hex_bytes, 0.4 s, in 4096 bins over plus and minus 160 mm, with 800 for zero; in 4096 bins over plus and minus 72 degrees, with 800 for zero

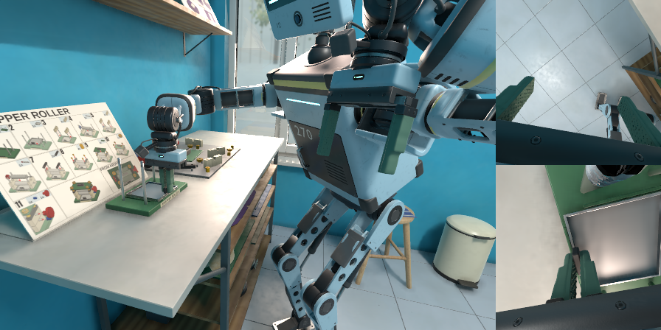R -231 329 734, 0 100 0, -96 0 26, 7. L 157 103 371, -14 98 -15, -41 8 91, 110. Base. Camera 370, 1 32 95, 100 -4 0

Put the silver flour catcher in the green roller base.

8018008078027FA800D3B800800800800800800000800800800
